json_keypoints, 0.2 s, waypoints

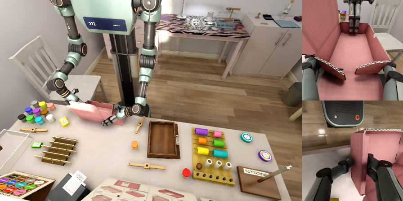R 359 -183 21, 0 41 -91, 1 91 41, 4, tips 0 -5 142, 12 16 147, -12 15 147. L 367 4 24, -4 -91 -41, -100 4 0, 126, tips 0 73 146, 12 -79 144, -12 -78 145. Base. Camera 905 373 817, -66 -10 -74, -16 99 1
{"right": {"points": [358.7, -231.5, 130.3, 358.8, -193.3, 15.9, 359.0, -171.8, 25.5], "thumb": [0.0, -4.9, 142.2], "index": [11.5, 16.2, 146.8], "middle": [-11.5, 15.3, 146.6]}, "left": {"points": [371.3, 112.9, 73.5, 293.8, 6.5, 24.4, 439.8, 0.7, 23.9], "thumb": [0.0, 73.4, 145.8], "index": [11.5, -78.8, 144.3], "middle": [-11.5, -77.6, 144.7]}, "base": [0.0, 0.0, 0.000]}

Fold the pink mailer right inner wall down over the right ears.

{"right": {"points": [358.9, -212.7, 136.7, 358.8, -189.5, 18.6, 358.9, -170.3, 24.1], "thumb": [0.0, 13.1, 131.2], "index": [11.5, 2.0, 141.0], "middle": [-11.5, 2.0, 140.8]}, "left": {"points": [370.8, 111.8, 73.3, 294.1, 4.8, 24.1, 440.1, 0.0, 23.9], "thumb": [0.0, 69.7, 146.8], "index": [11.5, -76.1, 145.4], "middle": [-11.5, -78.5, 144.5]}}
